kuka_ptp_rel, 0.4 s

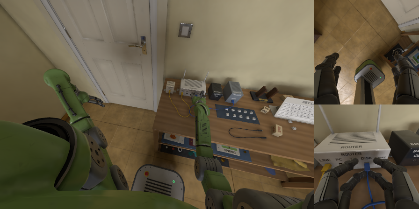R joints -4 0 32 67 2 -41 110, 731 -168 58, 90 -1 -44, -2 -100 0, 34, tips 18 -26 147, 18 24 147, -18 11 147, -18 -7 148. L joints 49 -16 96 39 72 -157 155, 366 509 163, 8 0 -100, 70 -71 5, 126, tips 18 74 147, 18 -74 147, -18 -74 147, -18 74 147. Torso joints 587. Base. Camera 102 18 705, 58 14 -80, 23 -97 0

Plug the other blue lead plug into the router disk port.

R: PTP_REL {A1 0.10, A2 1.16, A3 -0.38, A4 -1.04, A5 0.05, A6 0.27, A7 -0.20}
L: PTP_REL {A1 -0.07, A2 0.08, A3 -0.06, A4 -0.03, A5 -0.06, A6 0.02, A7 0.04}
